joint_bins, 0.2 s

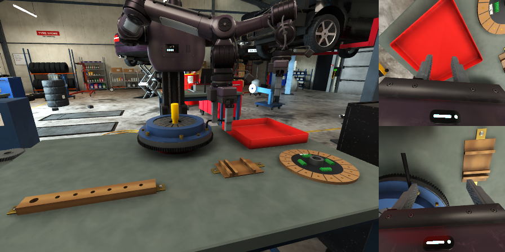R joints 97 -8 -116 62 -69 17 -109, 527 70 964, 2 0 -100, 100 3 2, 96. L joints 127 66 -131 111 -79 11 1, 433 349 1044, 0 0 -100, 77 -64 0, 37. Torso joints 807. Base. Camera 1073 -164 1135, -93 21 -29, 23 97 -1

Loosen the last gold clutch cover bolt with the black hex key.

128 141 137 156 125 115 153 223 128 128 128 127 128 128 128 85 128 128 128 128
